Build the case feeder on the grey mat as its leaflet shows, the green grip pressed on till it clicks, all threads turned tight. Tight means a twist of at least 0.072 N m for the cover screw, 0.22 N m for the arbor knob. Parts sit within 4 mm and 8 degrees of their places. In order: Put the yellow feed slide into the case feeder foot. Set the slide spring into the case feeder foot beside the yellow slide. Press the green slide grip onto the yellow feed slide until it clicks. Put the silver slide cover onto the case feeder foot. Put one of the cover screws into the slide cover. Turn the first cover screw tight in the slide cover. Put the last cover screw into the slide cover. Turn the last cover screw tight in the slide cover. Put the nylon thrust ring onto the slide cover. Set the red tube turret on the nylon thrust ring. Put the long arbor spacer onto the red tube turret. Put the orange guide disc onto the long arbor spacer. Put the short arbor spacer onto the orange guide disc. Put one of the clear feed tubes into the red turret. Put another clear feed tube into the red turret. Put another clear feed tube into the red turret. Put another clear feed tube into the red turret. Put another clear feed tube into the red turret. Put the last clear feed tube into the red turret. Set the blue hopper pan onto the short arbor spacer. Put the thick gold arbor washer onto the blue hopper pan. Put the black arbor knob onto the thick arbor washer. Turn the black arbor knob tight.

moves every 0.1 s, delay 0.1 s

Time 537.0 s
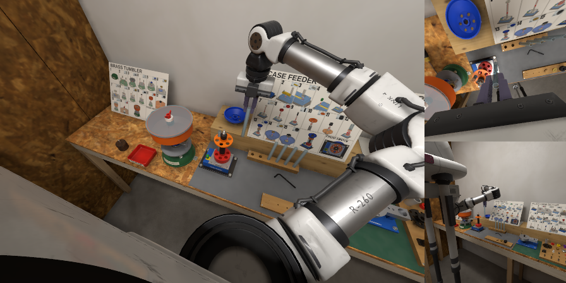C551 R529584364500600500593500464014e579542291

R455490503e481489522
R464506502e487498518
R479514501e494504511
R492512500e499504504
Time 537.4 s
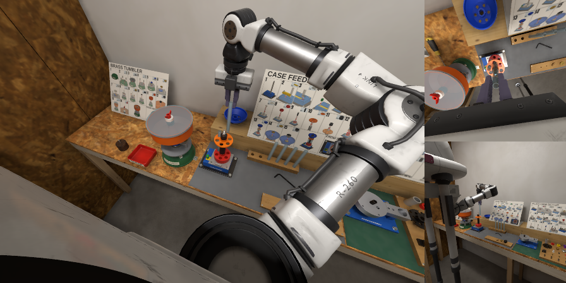C551 R515585365500600500593500464014e574540298

hold
R500501500
hold
hold
hold
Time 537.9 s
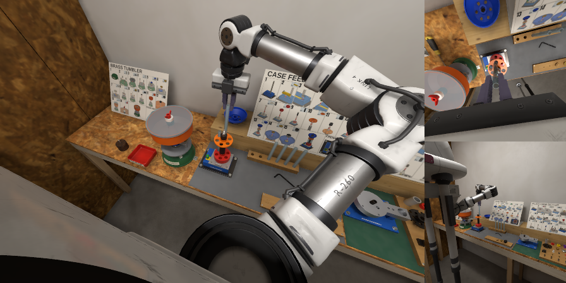C551 R514586365500600500593500464014e574540299

hold
R501502500
R501504500
hold
R500502500
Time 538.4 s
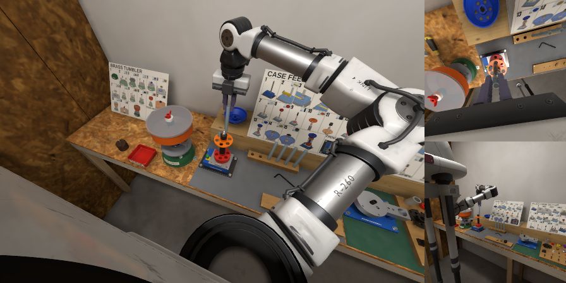C551 R515587365500600500593500464014e574541299

R500506500
R500510500
R500508500
R500503500500499500500
